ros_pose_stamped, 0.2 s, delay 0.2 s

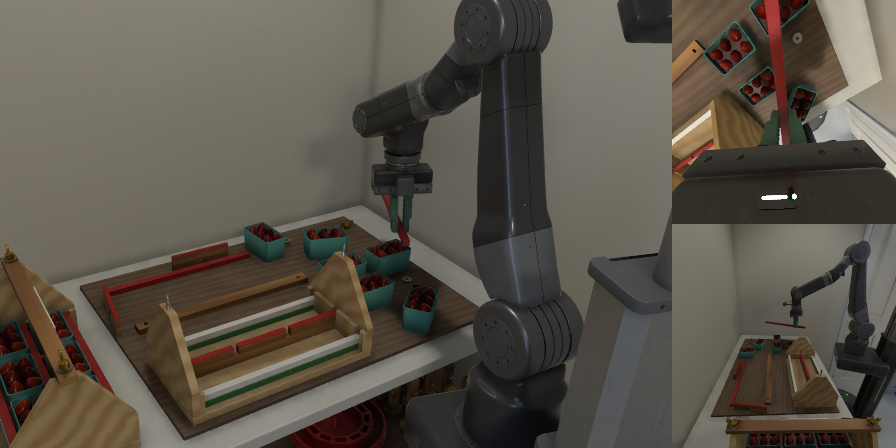R 486 28 199, -7 -3 -100, -21 -98 5, 12. Base. Camera -676 552 834, 85 -29 -45, -29 -95 5
pose: {position: {x: 0.4857, y: 0.0278, z: 0.1988}, orientation: {x: 0.994, y: -0.104, z: -0.033, w: 0.019}}
gripper: {position: 0.0118}
base: {forward: 0.0000, left: 0.0000, turn_left: 0.000}

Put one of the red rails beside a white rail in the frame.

pose: {position: {x: 0.4761, y: 0.1268, z: 0.2288}, orientation: {x: 0.975, y: -0.214, z: -0.048, w: 0.029}}
gripper: {position: 0.0068}
